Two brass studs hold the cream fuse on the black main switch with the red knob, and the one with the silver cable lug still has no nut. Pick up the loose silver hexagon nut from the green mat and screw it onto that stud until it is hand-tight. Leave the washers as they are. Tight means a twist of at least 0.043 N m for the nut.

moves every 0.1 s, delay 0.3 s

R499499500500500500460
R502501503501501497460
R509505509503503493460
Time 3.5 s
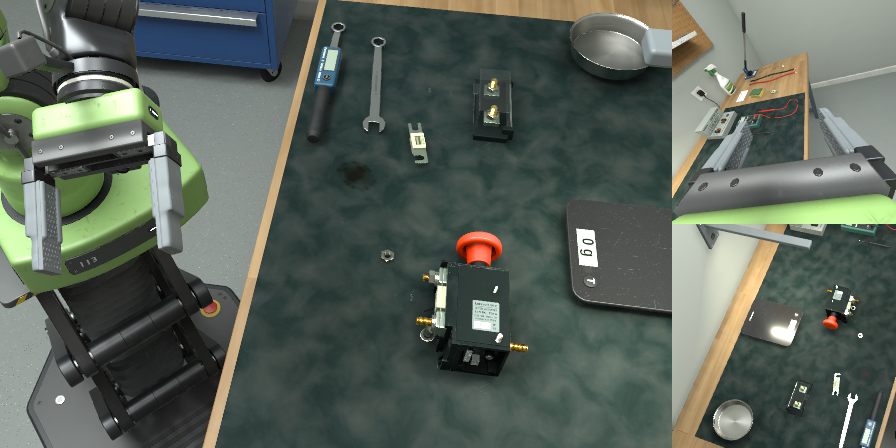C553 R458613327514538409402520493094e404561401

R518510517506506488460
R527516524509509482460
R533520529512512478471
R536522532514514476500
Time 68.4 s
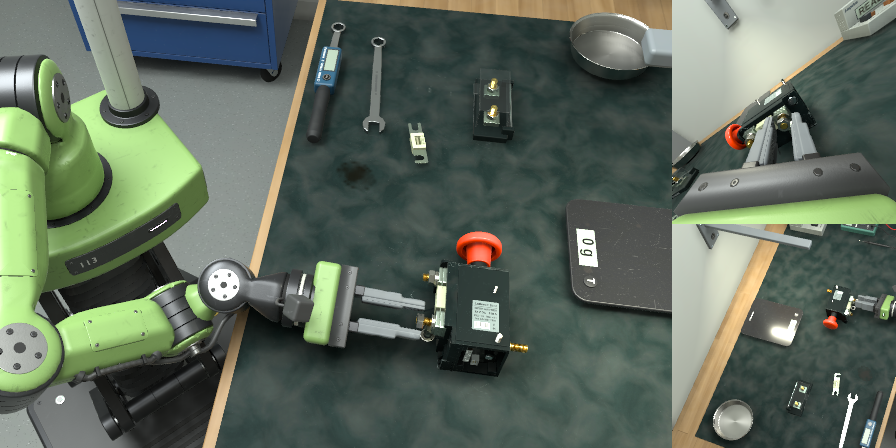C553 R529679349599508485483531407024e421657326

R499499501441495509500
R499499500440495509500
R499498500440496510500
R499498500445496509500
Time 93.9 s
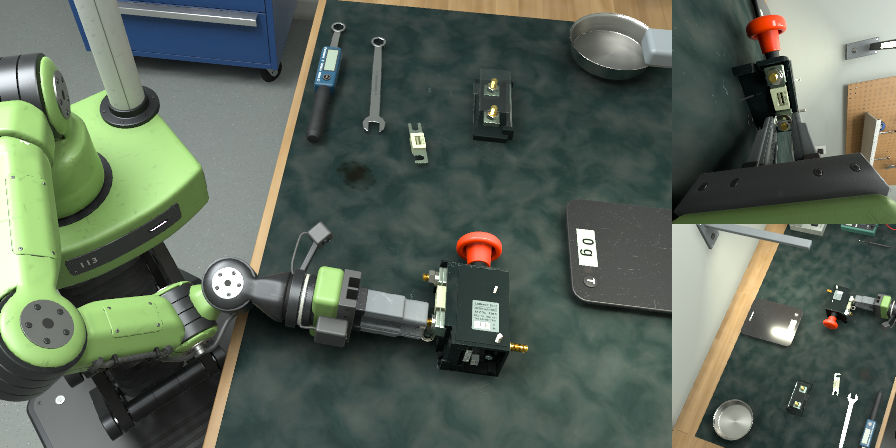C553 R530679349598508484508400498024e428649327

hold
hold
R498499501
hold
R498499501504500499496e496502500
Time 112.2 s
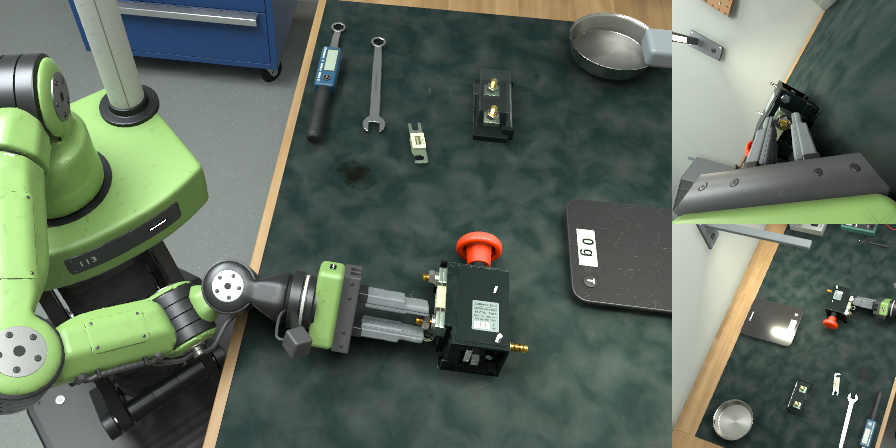C553 R530679349599508485484569430024e421659326

R499499500441495510500
R499499500441495510500
R499498500441495510500
R499498501441495510500
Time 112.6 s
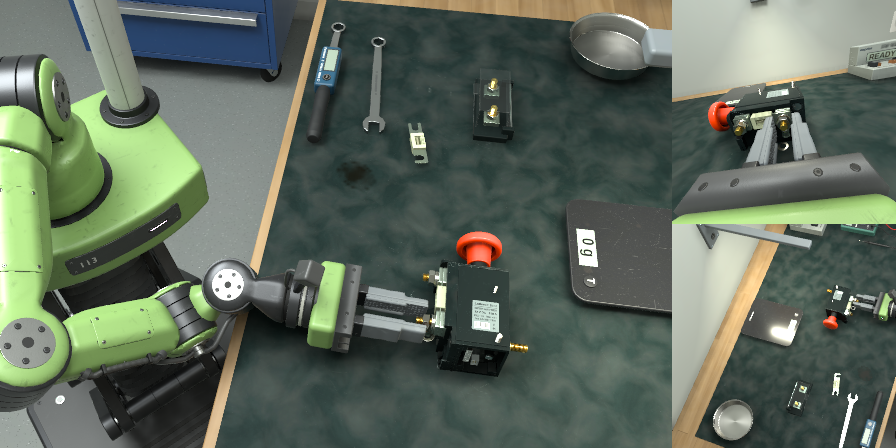C553 R530679349598508484486486402024e423655326

R499499501441495510500e505495500
R499499501444496509500
R498499500465498506500
R499498500487499502500
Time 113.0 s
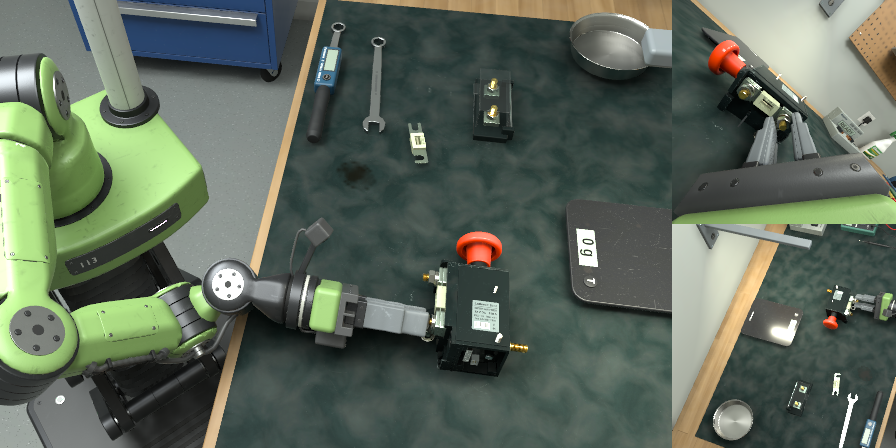C553 R530679349598508485497421439024e426650326

hold
hold
R498498501500500500490
hold
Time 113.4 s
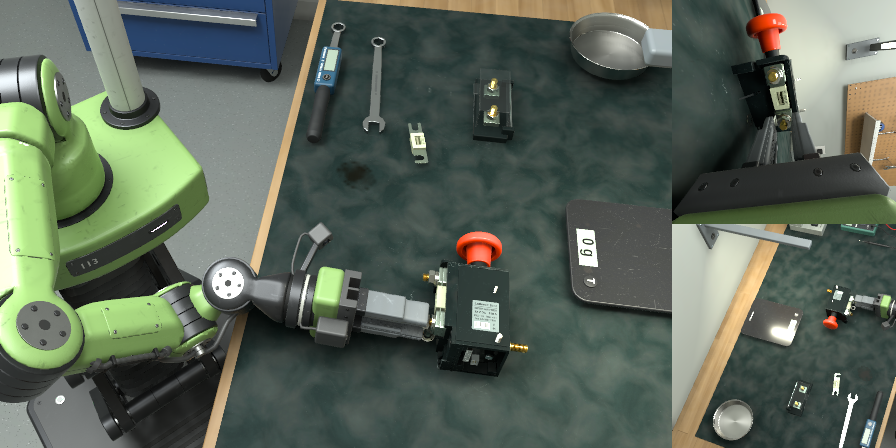C553 R530679349598508484508400499024e427649326

hold
R499499500
hold
hold
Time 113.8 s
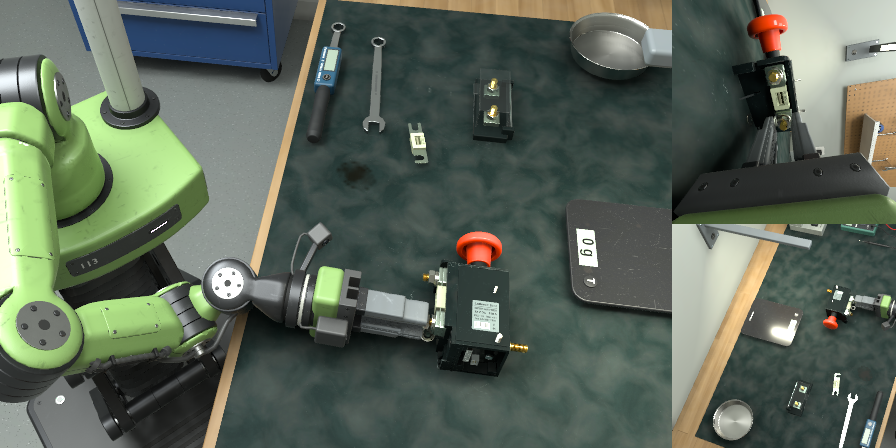C553 R530679349598508485508400499024e427649326

R499499500504500499496
R499499500525502496500
R500499500547504492500
R500499500557505490500
R499498500558505490500
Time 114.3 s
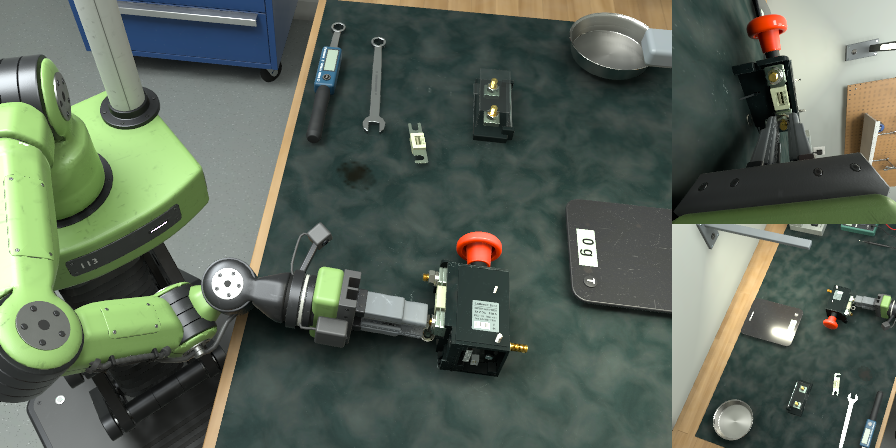C553 R530679349599508485507400497017e427649326

R499498500559505490500
R499498500560505490500
R499498500560505489500
R499498500559506489500
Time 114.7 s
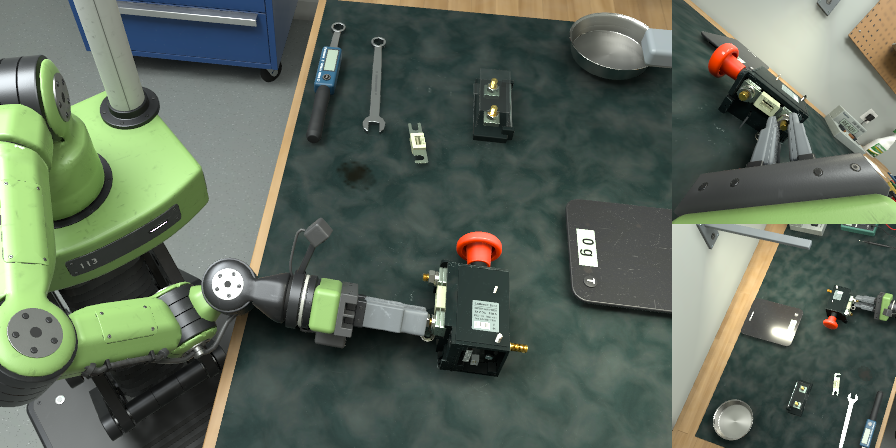C553 R530679349599508485496423436017e425652326

R499498500559506490500e494515502
R499498500559505490500
R499498500559505489500
R499498500559505489500
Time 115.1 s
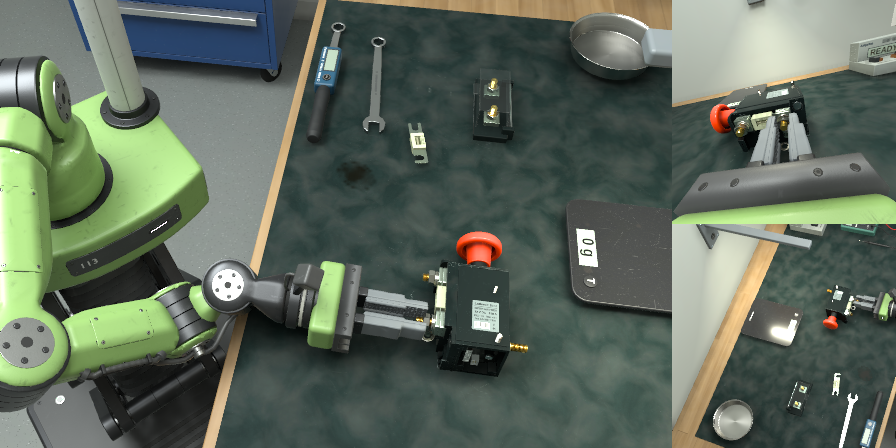C553 R530679349599508485485502401017e422656326

R499498500560505490500
R499499500556505491500
R499499500535503494500
R499499500513501498500
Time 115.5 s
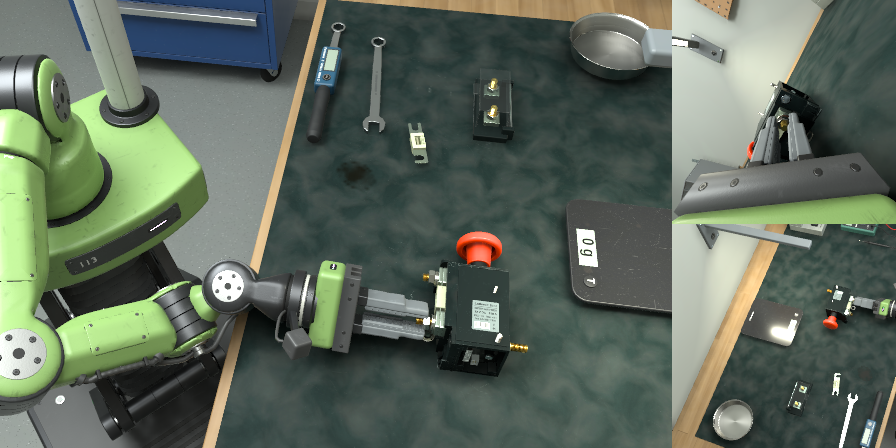C553 R530679349599508485486585450017e419661327

hold
R499499500500501500500
hold
hold
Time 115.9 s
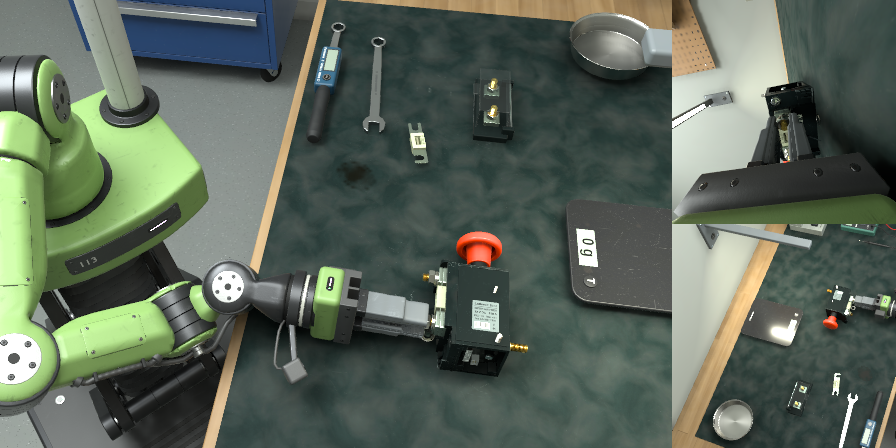C553 R530679349599508485492600501017e418663327

R499499500500500500510
R499499500500500500507
hold
hold
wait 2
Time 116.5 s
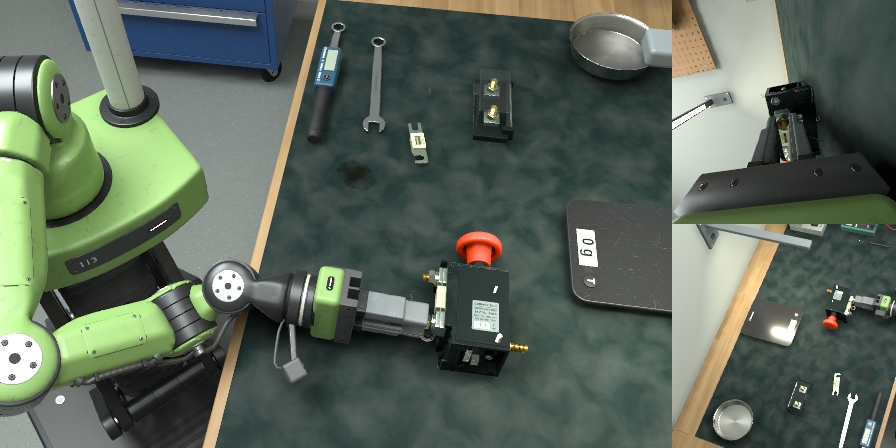C553 R530679349599508485492600501017e418664327

R499498501496500501500
R499498501476498504500
R499498501454496508500
R499498500443495509500
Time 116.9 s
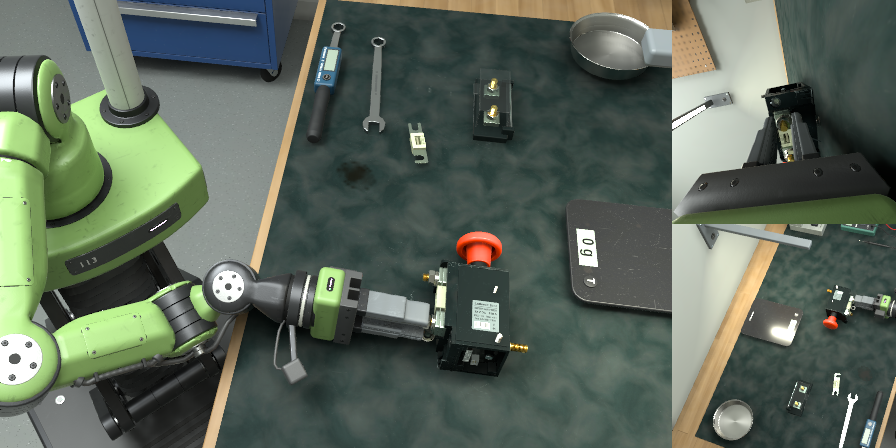C553 R530679349598508484492600501024e418664327

R499499500441495510500
R499499500440495510500
R499498501440495510500e504492499
R499499501440495510500
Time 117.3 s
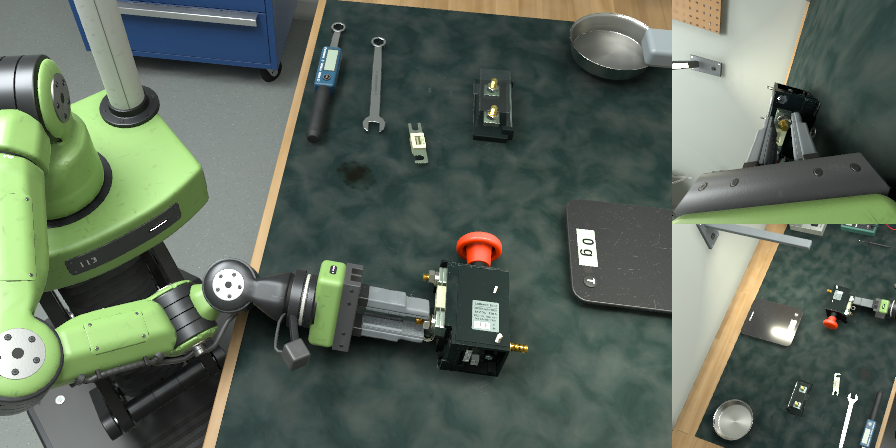C553 R530679349598508485485584447024e420660327

R499499501441495510500
R499498500441495510500
R499499500440495510500
R499499501440495509500
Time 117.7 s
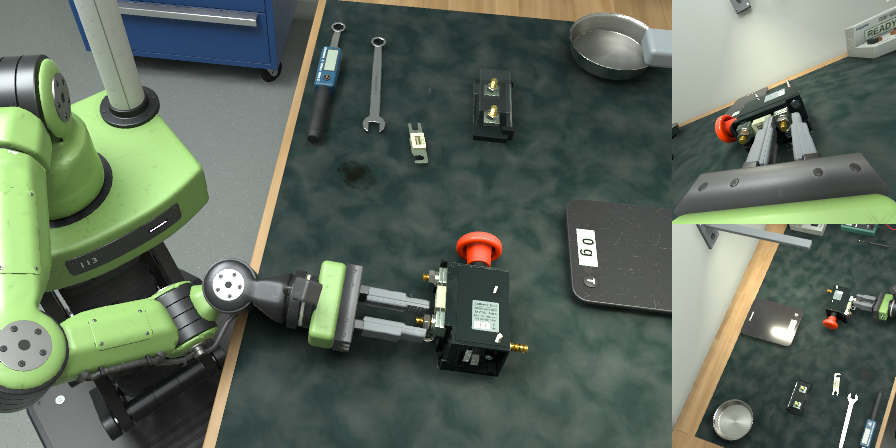C553 R530679349598508485484509402024e422656326

R499498501441495509500
R499498500441496510500
R499499500444496509500
R499499500465497506500
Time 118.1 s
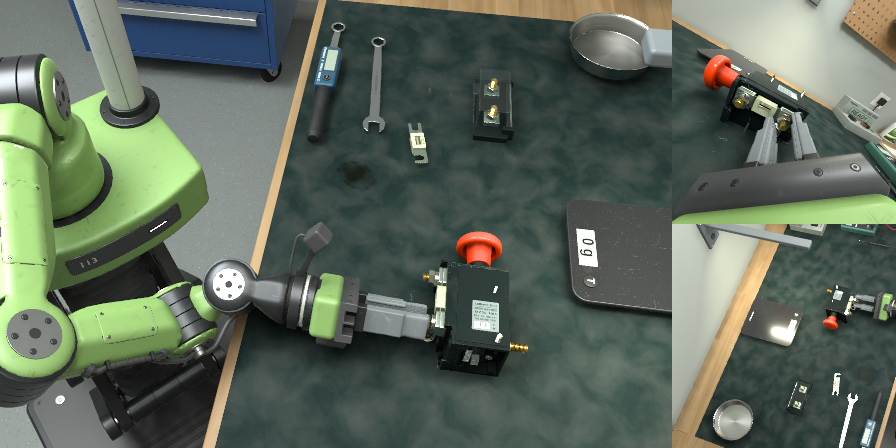C553 R530679349599508485495428431024e425652326

R499499501488499502500
R499498501498500500500
hold
R499498500500500500490
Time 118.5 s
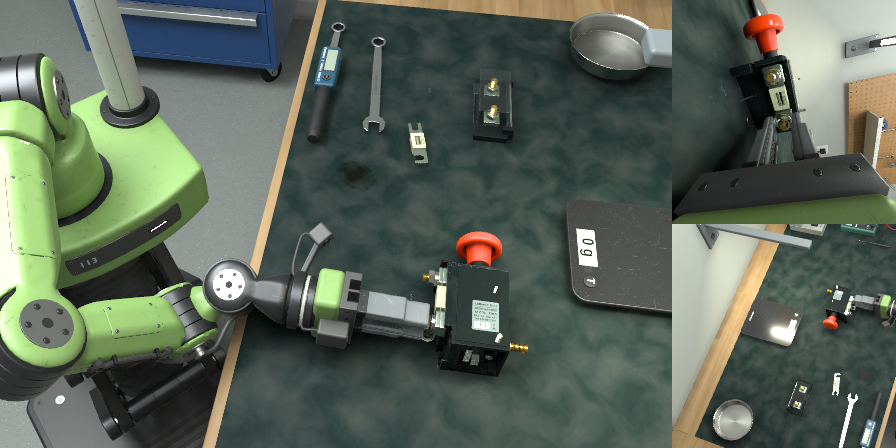C553 R530679349599508485507400497024e428648327

hold
hold
hold
hold
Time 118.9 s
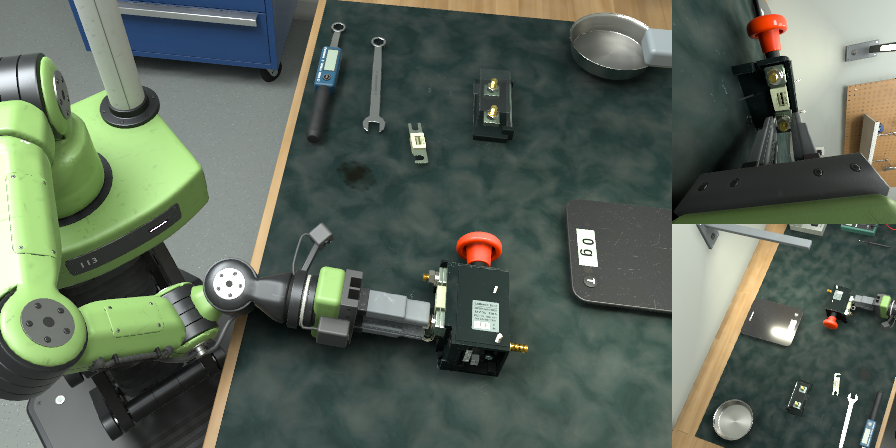C553 R530679349599508485508400499024e428648327

hold
R498499501504500499496
R499499501523502496500
R499498501544504493500
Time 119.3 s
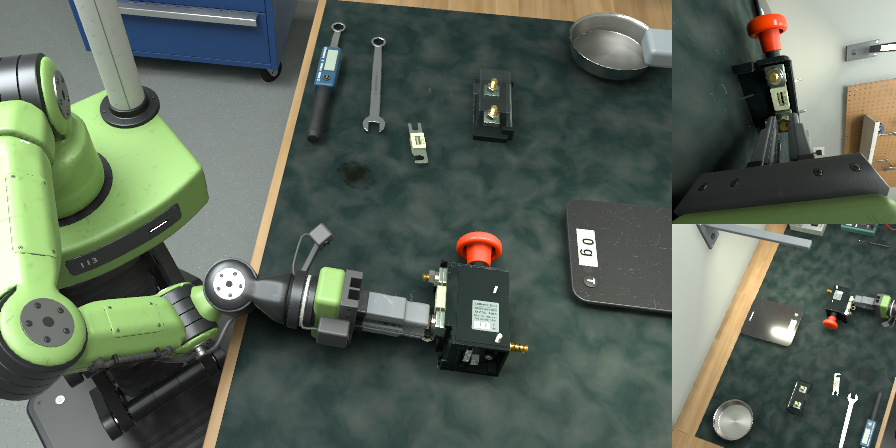C553 R530679349599508485508400499017e428648327

R499498500554504491500
R499498500555504490500
R499498500555505490500e492515500
R499498500556505490500
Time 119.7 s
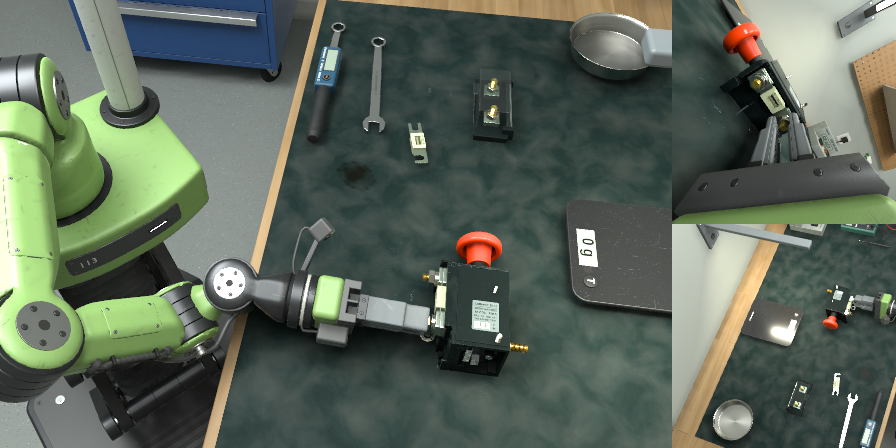C553 R530679349598508485501410457017e427649326

R499498500556505490500
R499498500556505490500
R498498500555505490500
R498498500552505491500
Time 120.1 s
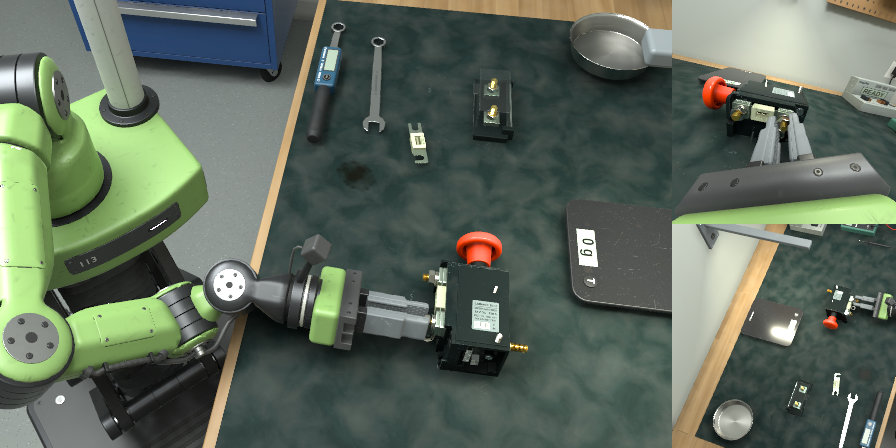C553 R530679349599508485488471405017e424654326

R498498500533503495500
R498498500513502498500
hold
hold
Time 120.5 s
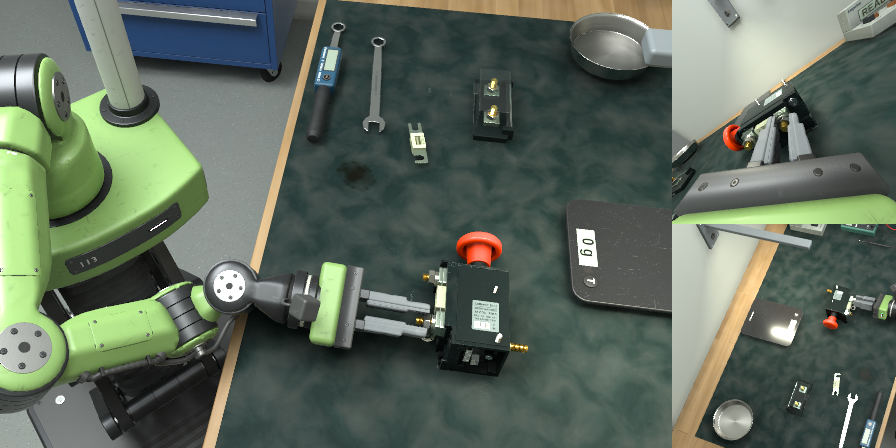C553 R531679349599508485483546413017e422658326

R499498500500500500510
R498498500500500500507
hold
hold
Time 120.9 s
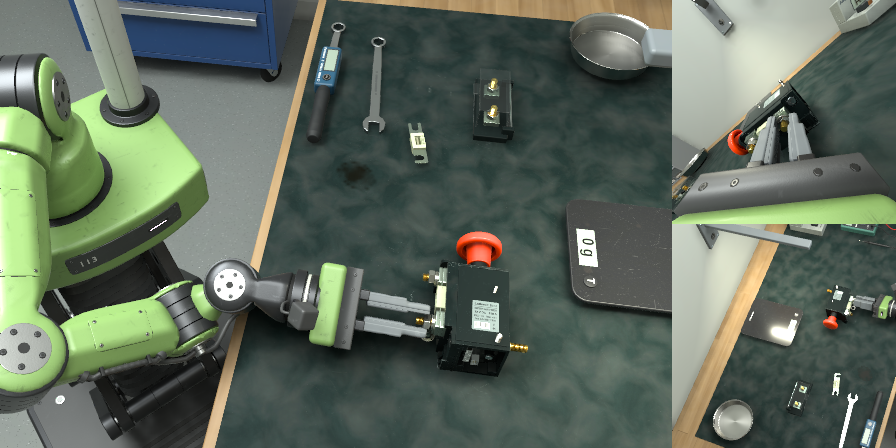C553 R531679349598508485483550415017e421658327

R499499501496500500500
R499498501481498503500
R499497500464497506500
R499497500456497507500
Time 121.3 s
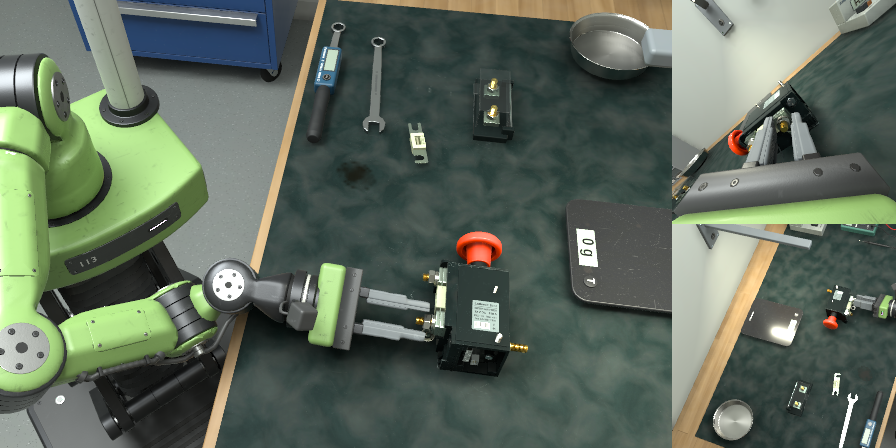C553 R530679349598508484483550415024e421658326

R499497501454496508500
R499497502453496508500
R499497503457497507500
R500498502473498504500
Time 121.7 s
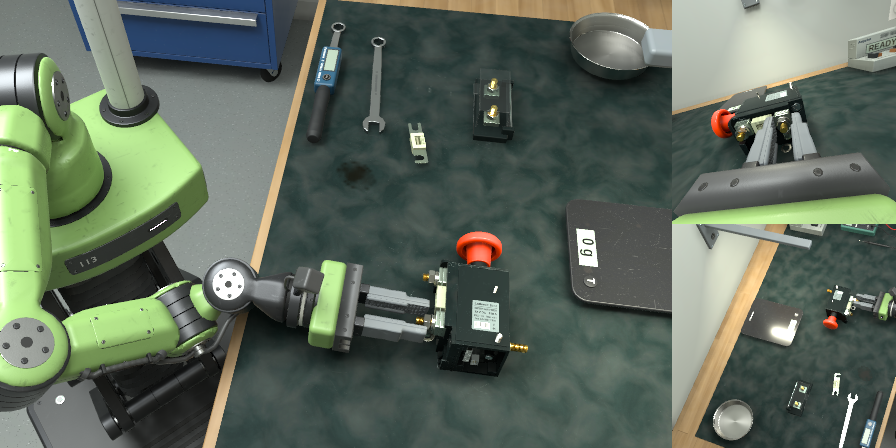C553 R530679349598508484484499401024e423655326

R499499501490499502500
hold
hold
R499498500500500500490
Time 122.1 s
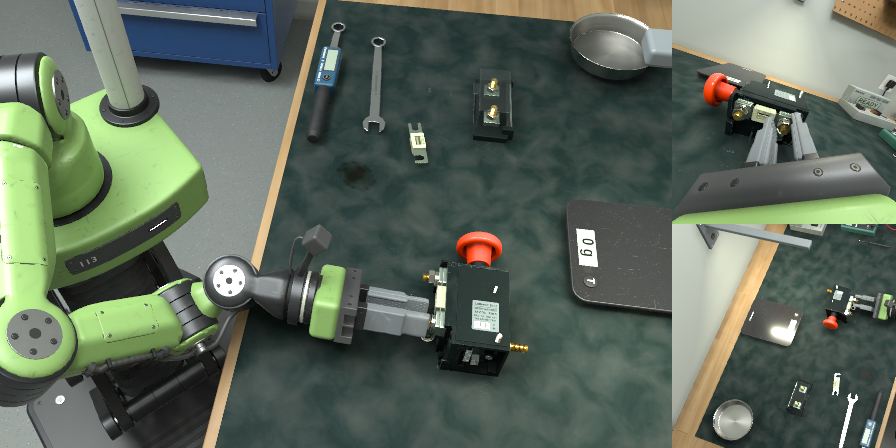C553 R531678349599508485490450414024e425652326

hold
hold
hold
hold
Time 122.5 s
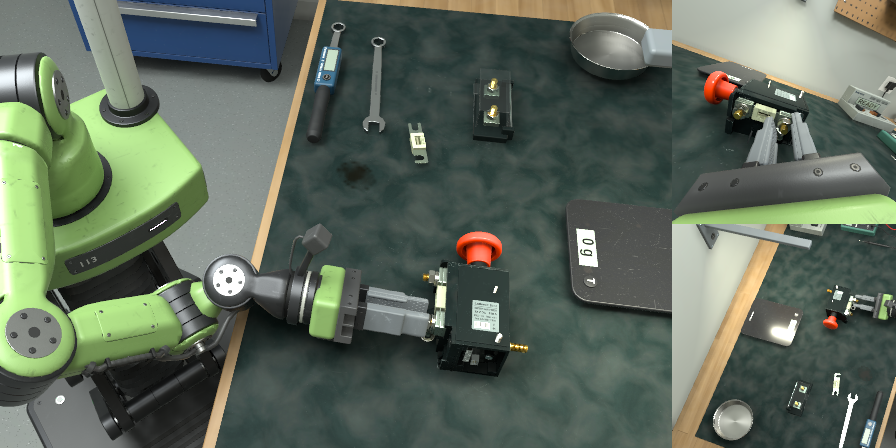C553 R530678349598508485491450414024e425652326

hold
R499498500503501499496
R499498499519502496500
R499498498537503493500
R499498498545504492500
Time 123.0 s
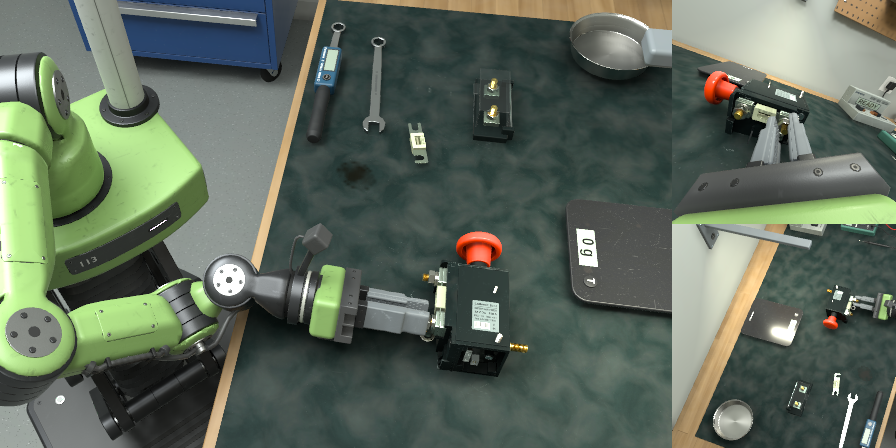C553 R530678350598508485491450414017e425651326

R499498498546504492500e494511500
R499499498546504492500
R499499498543504493500
R499499499527503496500
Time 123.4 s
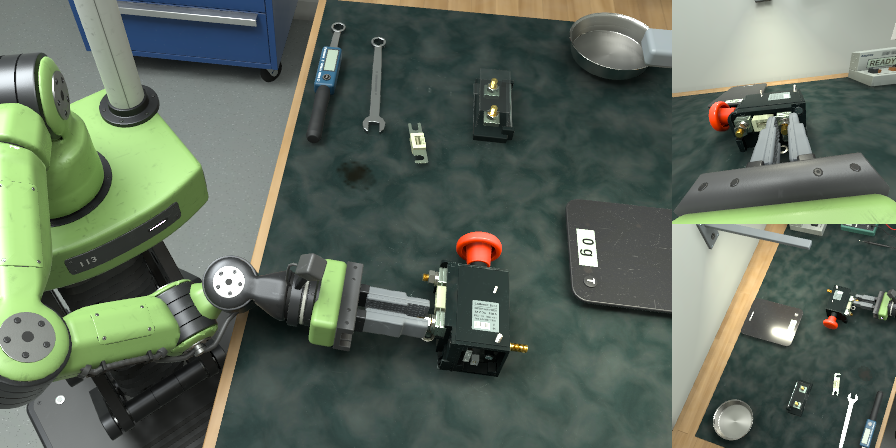C553 R530678349599508485485501401017e424653326

R499499500511502498500
R499498500
R499498500500500500500
hold
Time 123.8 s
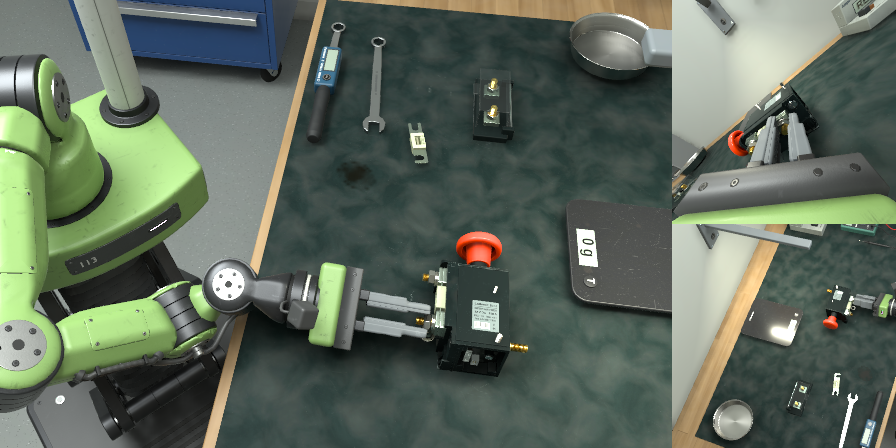C553 R530678348599508485483549415017e421656326

hold
R499498500500500500510
R499498500500500500507
hold
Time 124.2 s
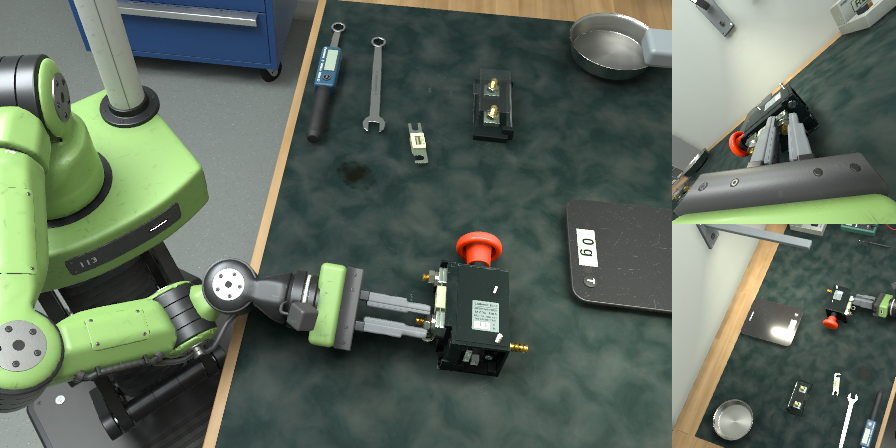C553 R530678348599508485483550415017e421656326

hold
R499499501497500500500
R499499502481499503500
R499499503464497506500
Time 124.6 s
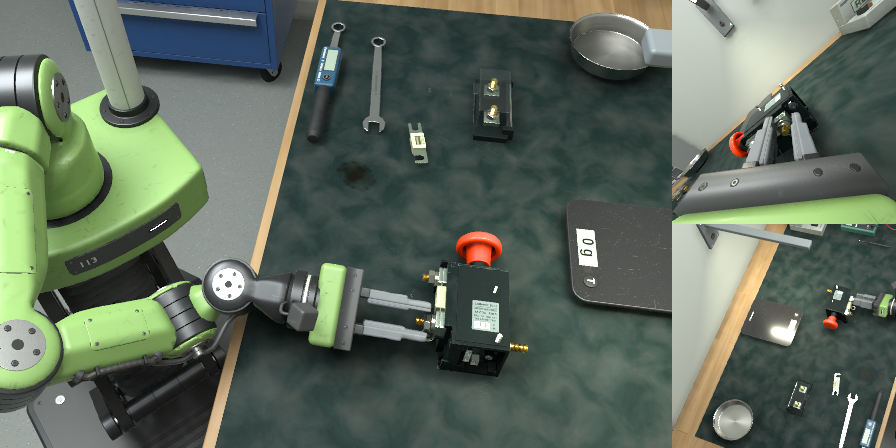C553 R530678348599508485483550415024e421656326

R499498503455496507500
R499498502454496508500
R499499502454497508500
R499500503457497507500
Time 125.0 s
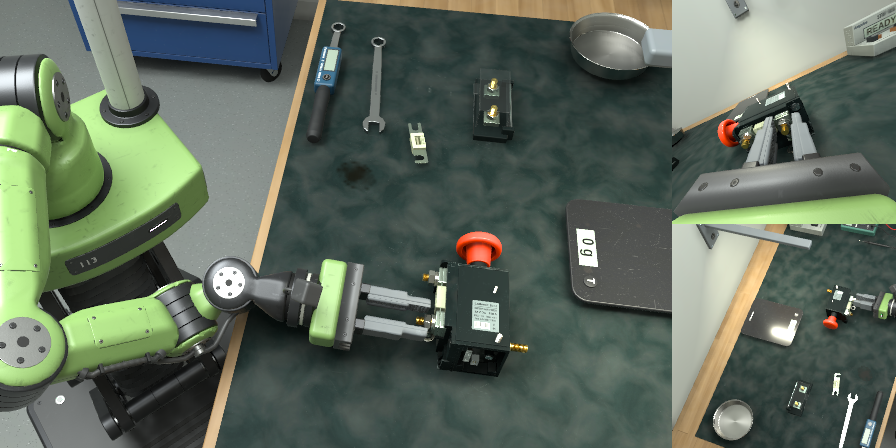C553 R530678349599508485484516403024e422655326

R499499502473498504500
R499498500490499501500
hold
R499499500500500500500
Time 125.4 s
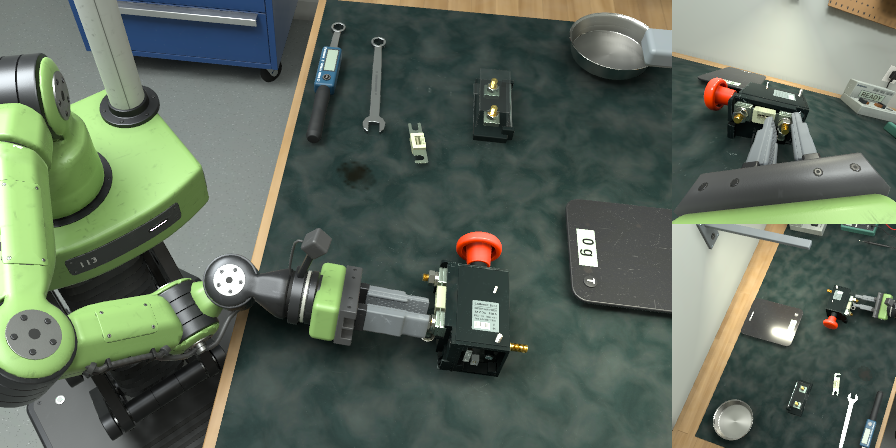C553 R531678350598508484490454412024e425652326

R499499501500500500490
hold
hold
R499498500
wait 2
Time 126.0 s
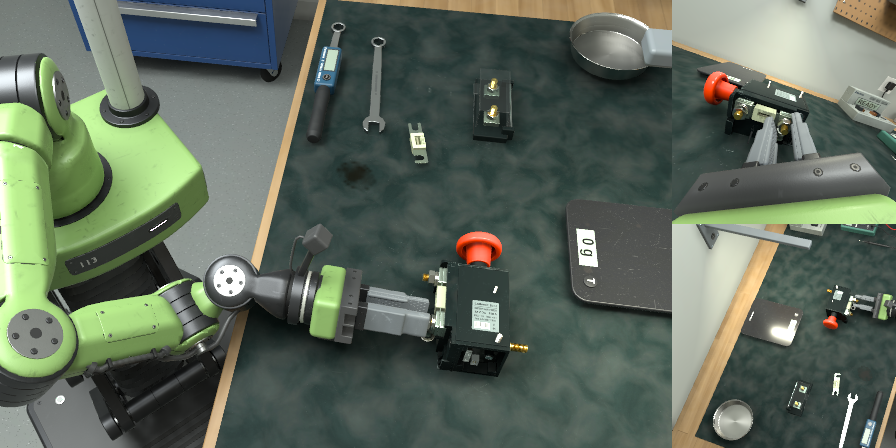C553 R531678349599508485490450414024e425652326

R499498500503500499496
R499498499519502497500
R499498499537503494500
R499498498545504492500e494511500
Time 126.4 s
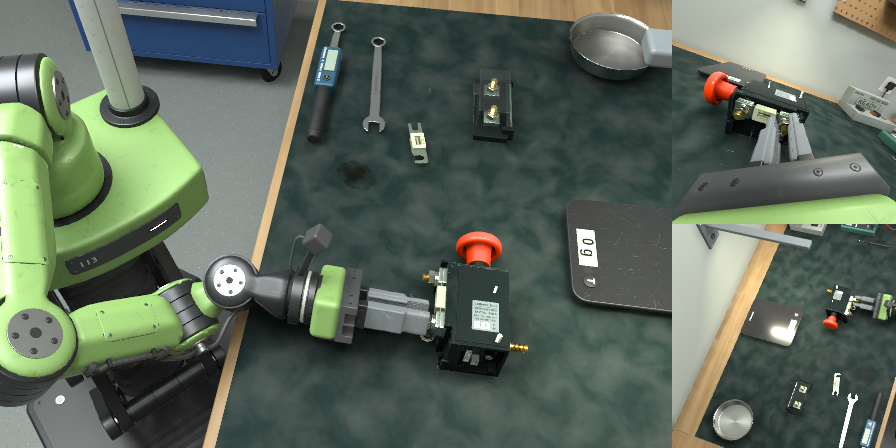C553 R531678350599508485491450414017e425652326

R499498498546504492500
R499499498546504492500
R499499499543504492500
R499499499527503495500
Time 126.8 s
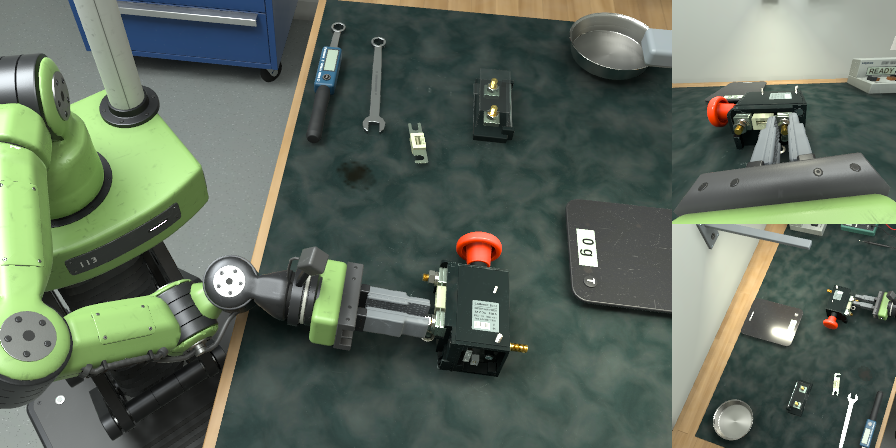C553 R531678349599508485486493401017e423653326

R499499500510501499500
hold
hold
R499499501500501500510
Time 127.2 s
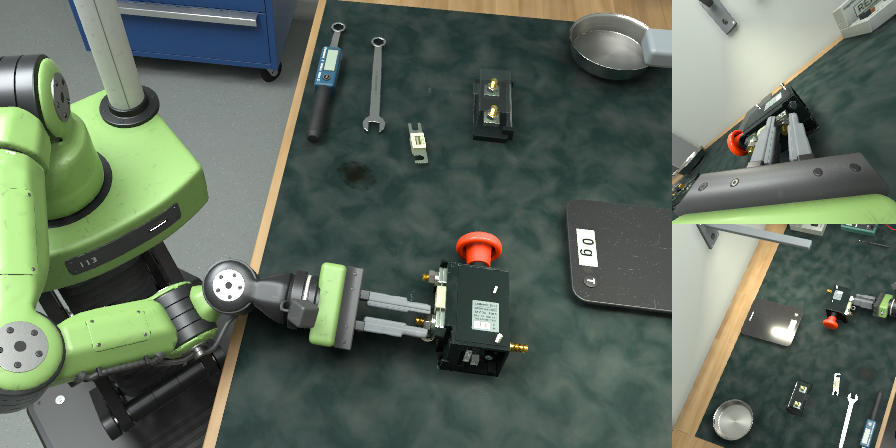C553 R531678348599507485483546413017e421657326

R499499501500501500507
hold
hold
hold
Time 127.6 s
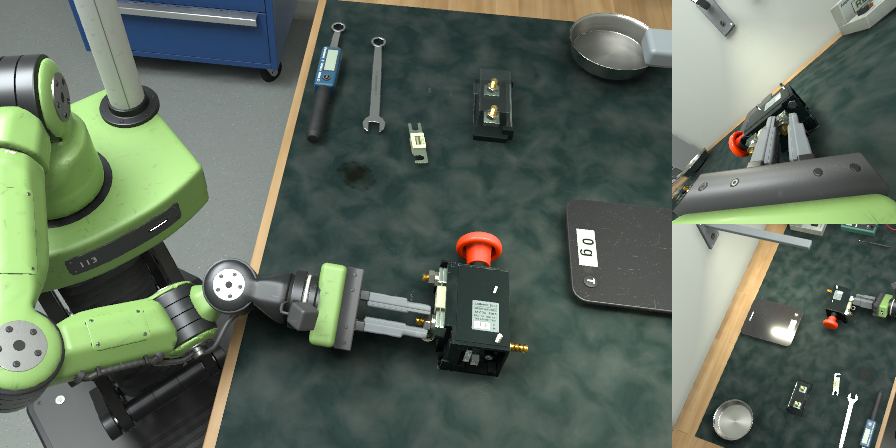C553 R531678348598508485483550415017e421657326

hold
R499498500497499500500
R499498501481498503500
R499498502464497506500
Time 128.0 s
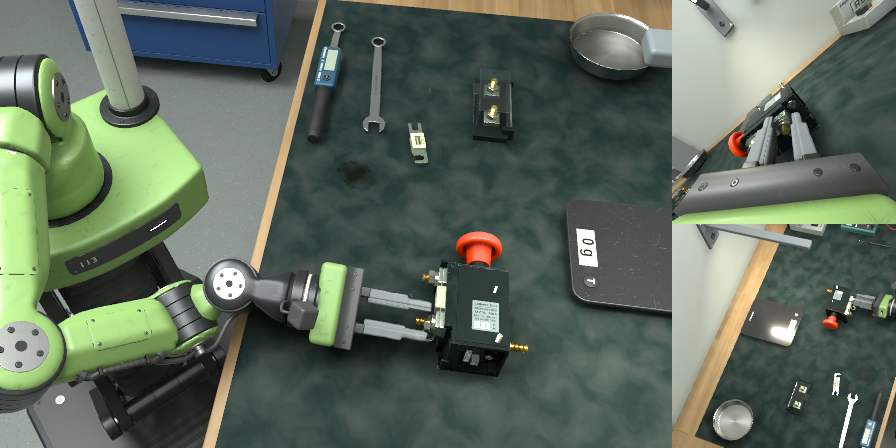C553 R531678348598508484482550415024e421657326

R499498503456497508500
R499499502454497508500
R499499502454496507500
R499499502457496507500
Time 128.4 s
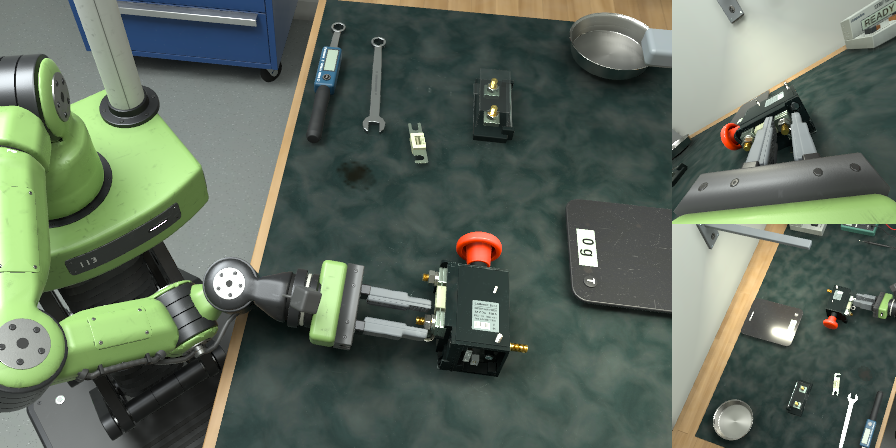C553 R531678349599508485483524404024e422655326

R499499501473498505500
R499498501490499502500
R499499501498500500500
hold
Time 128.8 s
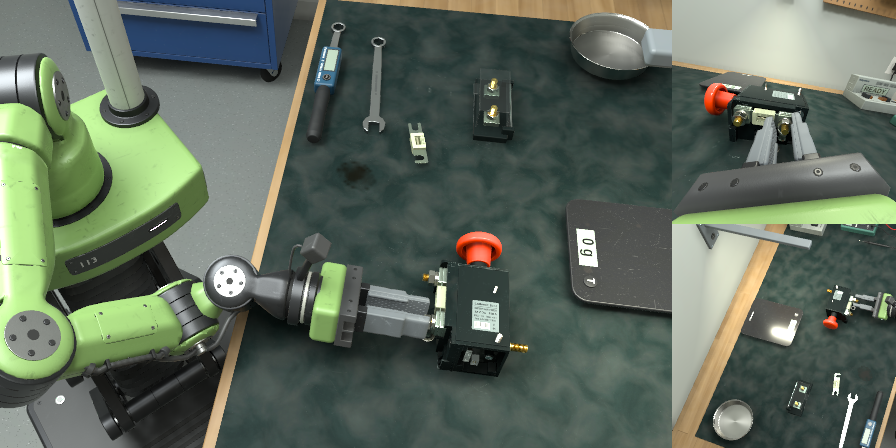C553 R531678349599508485489458410024e425652326

hold
R499498500500500500490
hold
hold
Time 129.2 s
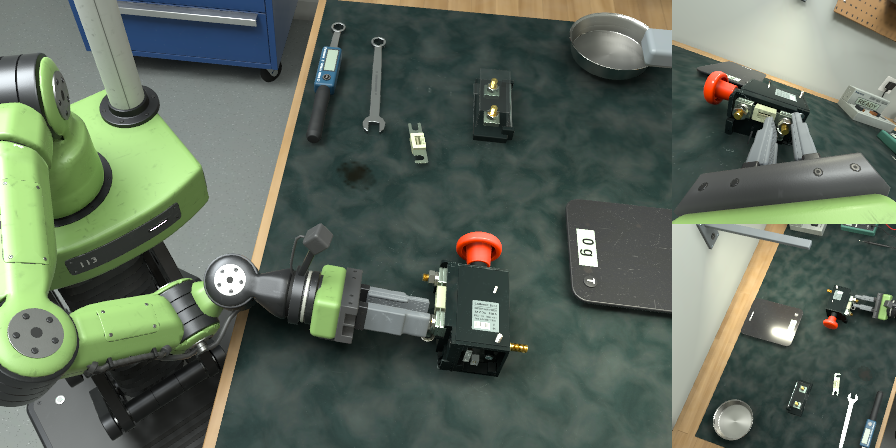C553 R531678350598508484490450414024e426652326

hold
hold
hold
R499498500504500499500
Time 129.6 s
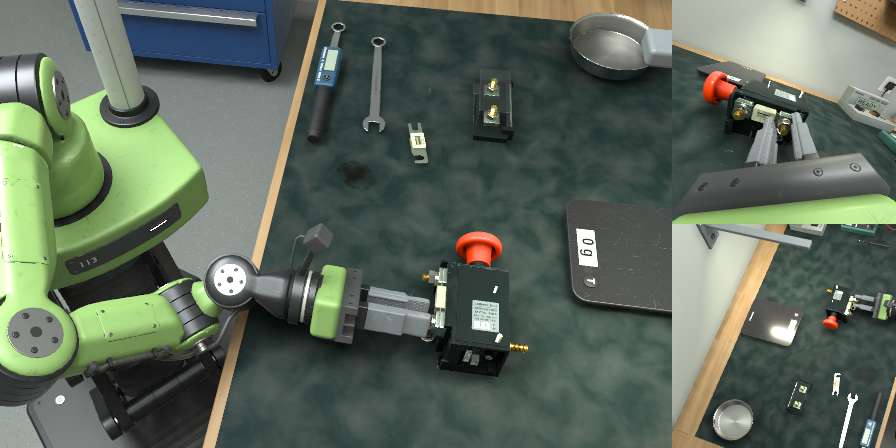C553 R531678349598508484490450414024e426652326

R499498500519501496496
R499498499536503493500
R499498498545504492500e494510500
R499498498546504492500
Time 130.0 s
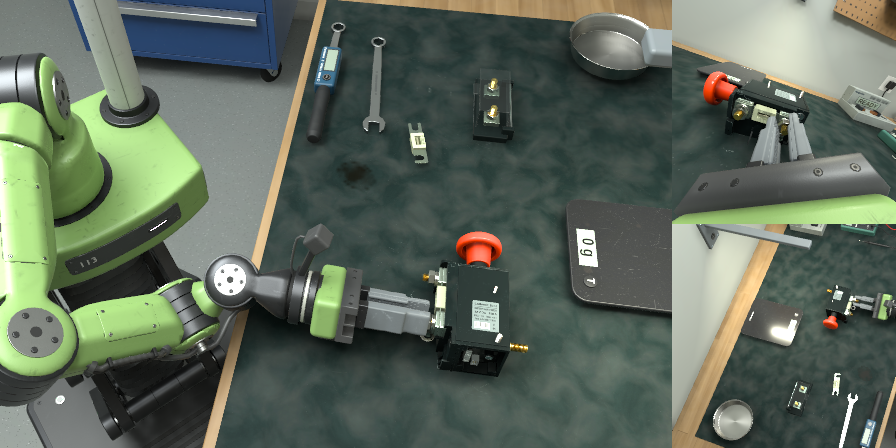C553 R531678349598508484491450414017e425652326

R498498498546504492500
R498499499543504493500
R499499499528503495500
R499498500
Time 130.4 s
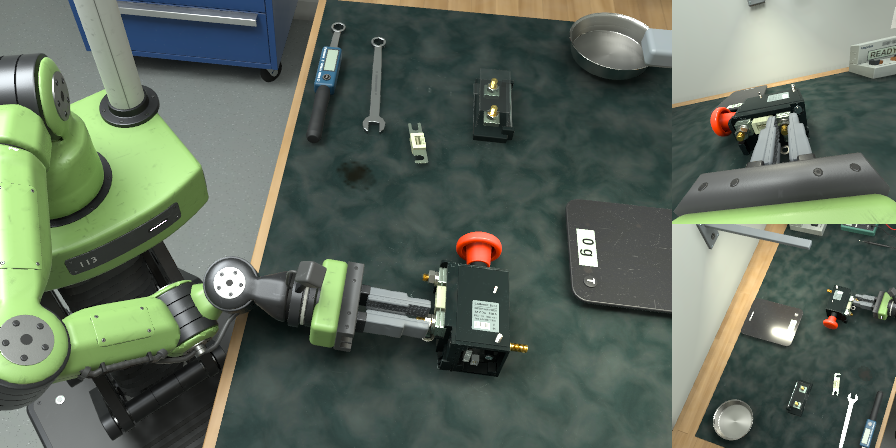C553 R531678349599508485484510402017e423654326

hold
hold
R499498501500500500500
R499498501500500500510
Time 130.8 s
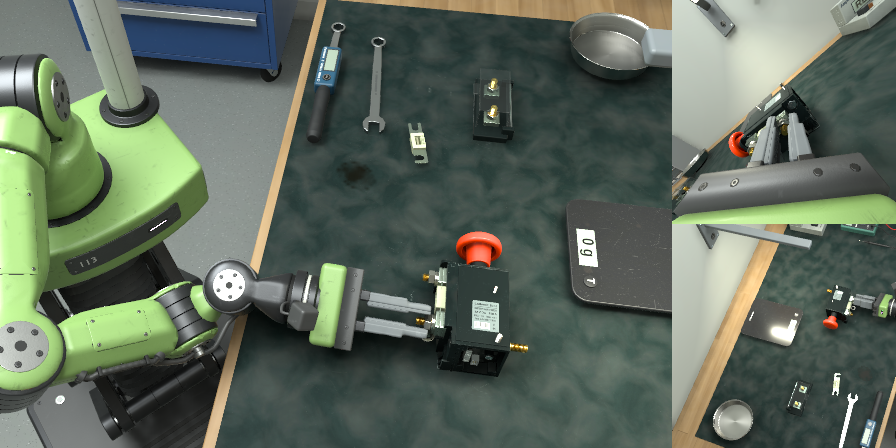C553 R531678348599508485483550415017e421657326

R499498501500500500507
hold
hold
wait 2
R499499500497500501500
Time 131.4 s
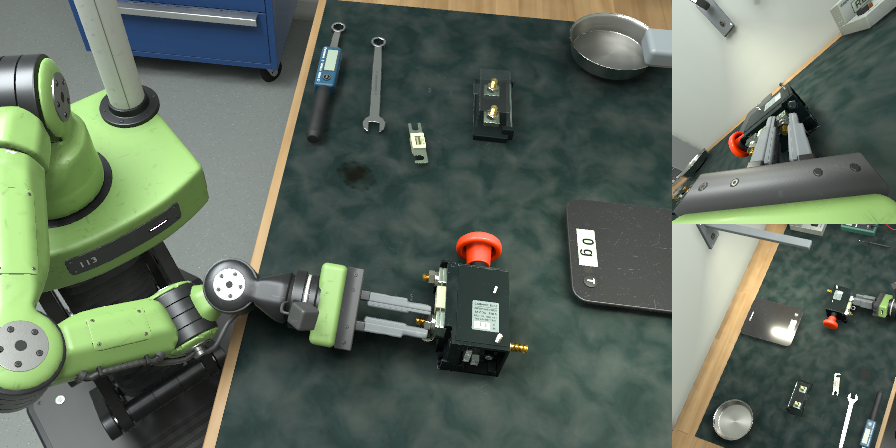C553 R531678348599508485483550415022e421656326

R499499501481499503500
R499498502464497506500
R499498502456496507500
R499499502454496508500
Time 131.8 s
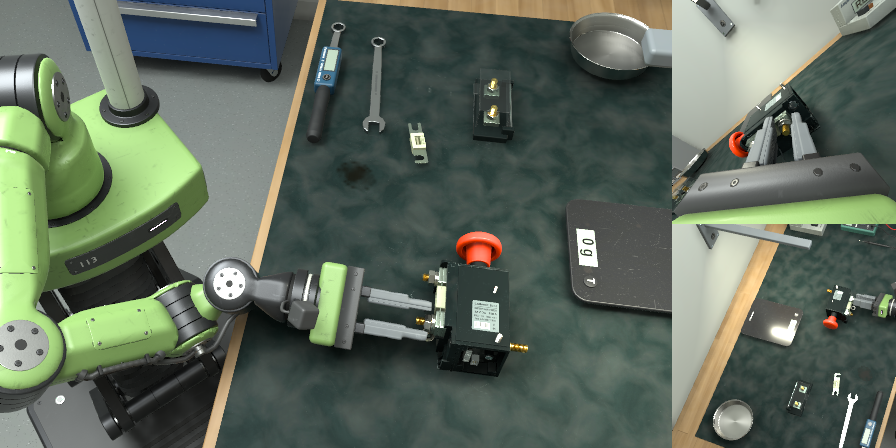C553 R531678348598508485483549415024e422656326

R499499502454497508500
R499499503457497507500
R499499502473498504500e501501500
R499499501490499502500
